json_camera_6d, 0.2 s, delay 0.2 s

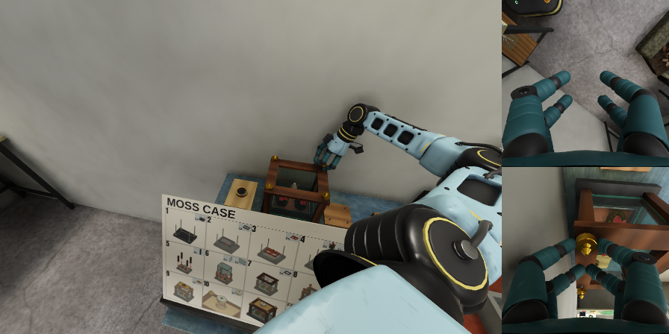R 268 -16 719, -34 63 70, -16 69 -70, 23, tips 19 -18 129, 19 21 130, -19 8 126, -19 -7 126. L -552 303 264, 0 71 70, -84 38 -39, 36, tips 19 26 131, 19 -26 131, -19 -26 131, -19 26 131. Base. Head -39 44. Camera 699, 0 -72 -70
{"right": {"position": [0.268, -0.016, 0.719], "rotation": [0.927, 0.348, 0.138, -0.155, 0.693, -0.705], "gripper": 0.023, "thumb": [0.019, -0.018, 0.129], "index": [0.019, 0.021, 0.130], "middle": [-0.019, 0.008, 0.126], "ring": [-0.019, -0.007, 0.126]}, "left": {"position": [-0.552, 0.303, 0.264], "rotation": [0.546, 0.588, -0.597, -0.838, 0.380, -0.392], "gripper": 0.036, "thumb": [0.019, 0.026, 0.131], "index": [0.019, -0.026, 0.131], "middle": [-0.019, -0.026, 0.131], "ring": [-0.019, 0.026, 0.131]}, "base": [0.000, 0.000, 0.000], "head": [-0.675, 0.769]}

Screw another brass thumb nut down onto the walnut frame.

{"right": {"position": [0.268, -0.016, 0.718], "rotation": [0.930, 0.338, 0.143, -0.144, 0.694, -0.706], "gripper": 0.020, "thumb": [0.018, -0.019, 0.130], "index": [0.019, 0.020, 0.130], "middle": [-0.019, 0.010, 0.128], "ring": [-0.019, -0.010, 0.128]}, "left": {"position": [-0.552, 0.304, 0.263], "rotation": [0.546, 0.588, -0.597, -0.838, 0.380, -0.391], "gripper": 0.036, "thumb": [0.019, 0.026, 0.131], "index": [0.019, -0.026, 0.131], "middle": [-0.019, -0.026, 0.131], "ring": [-0.019, 0.025, 0.131]}, "base": [0.000, 0.000, 0.000], "head": [-0.674, 0.769]}
